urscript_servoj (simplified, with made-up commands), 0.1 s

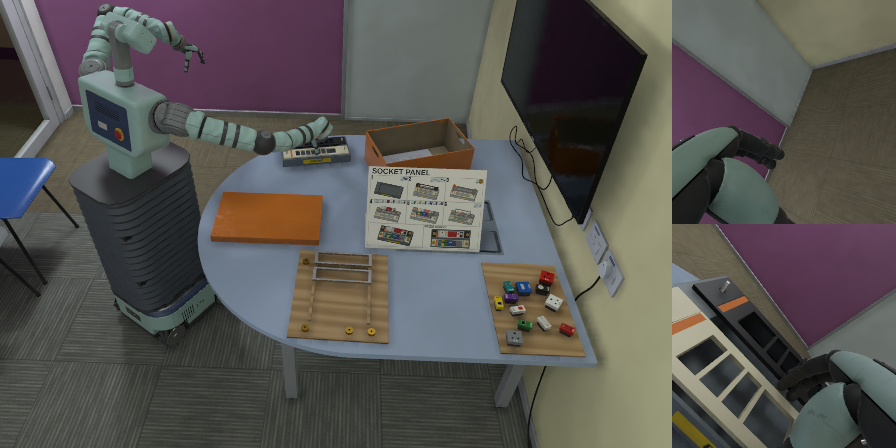R joints 49 60 -34 49 123 -71 -43, 588 -450 52, 0 0 -100, 72 70 0, 61, tips 13 2 104, 20 76 105, 5 76 105. L joints 115 64 -79 125 107 -99 119, 460 100 333, 0 0 -100, -100 0 0, 81, tips 13 10 103, 18 -89 104, 3 -89 105. Torso joints 219. Base. Camera -947 -1623 1419, 60 41 -68, 58 -82 2
right: servoj([0.8502, 1.0414, -0.5986, 0.8584, 2.1517, -1.2427, -0.7591])
right: rq_move(62)
right: set_thumb([0.013, 0.002, 0.104])
right: set_index([0.020, 0.076, 0.105])
right: set_middle([0.005, 0.076, 0.105])
left: servoj([1.9996, 1.1191, -1.3866, 2.1805, 1.8664, -1.7239, 2.0724])
left: rq_move(0)
left: set_thumb([0.013, 0.010, 0.103])
left: set_index([0.018, -0.089, 0.104])
left: set_middle([0.003, -0.089, 0.105])
set_torso([0.219])
set_base([0.000, 0.000, 0.0000])

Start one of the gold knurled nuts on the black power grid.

right: servoj([0.8527, 1.0863, -0.5949, 0.9232, 2.1593, -1.2644, -0.6988])
right: rq_move(75)
right: set_thumb([0.013, 0.005, 0.104])
right: set_index([0.020, 0.073, 0.105])
right: set_middle([0.005, 0.073, 0.105])
left: servoj([2.0001, 1.1197, -1.3866, 2.1816, 1.8667, -1.7242, 2.0733])
